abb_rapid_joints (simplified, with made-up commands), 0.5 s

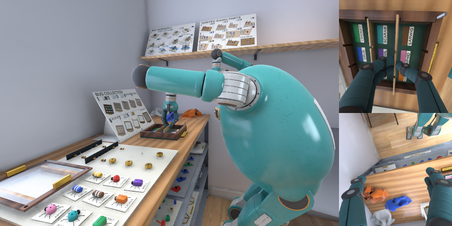R joints 137 116 -77 129 125 -110 -42, 291 -358 245, 0 0 -100, 0 100 0, 126, tips 0 -75 146, 12 74 147, -12 74 147. L joints 118 43 -83 105 -88 81 -81, 459 4 55, 11 -1 -99, -97 -20 -10, 0, tips 0 8 145, 12 -8 146, -12 -8 146. Torso joints 413. Base. Camera -43 822 299, 51 -84 -17, -86 -52 -3
T_ROB_R: MoveAbsJ [136.6,116.5,-77.0,129.0,125.1,-109.7,-42.4], v10, fine, tool0;
T_ROB_R: g_MoveTo 126.1;
T_ROB_R: Set_thumb [0.0,-74.9,145.6];
T_ROB_R: Set_index [11.5,73.6,146.7];
T_ROB_R: Set_middle [-11.5,73.6,146.7];
T_ROB_L: MoveAbsJ [117.6,42.9,-83.0,105.3,-87.8,80.8,-80.7], v10, fine, tool0;
T_ROB_L: g_MoveTo 0.0;
T_ROB_L: Set_thumb [0.0,7.9,145.0];
T_ROB_L: Set_index [11.5,-8.2,146.2];
T_ROB_L: Set_middle [-11.5,-8.2,146.3];
Set_torso [413.3];
Set_base [0.0,0.0,0.0];

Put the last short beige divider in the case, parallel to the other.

T_ROB_R: MoveAbsJ [136.6,116.4,-77.0,129.0,125.2,-109.7,-42.3], v10, fine, tool0;
T_ROB_L: MoveAbsJ [117.0,41.7,-83.9,104.3,-88.3,81.1,-80.8], v30, fine, tool0;
T_ROB_L: g_MoveTo 0.2;
T_ROB_L: Set_thumb [0.0,-4.7,138.9];
T_ROB_L: Set_index [11.5,0.5,142.2];
T_ROB_L: Set_middle [-11.5,1.0,142.5];
Set_base [-0.1,0.1,0.0];
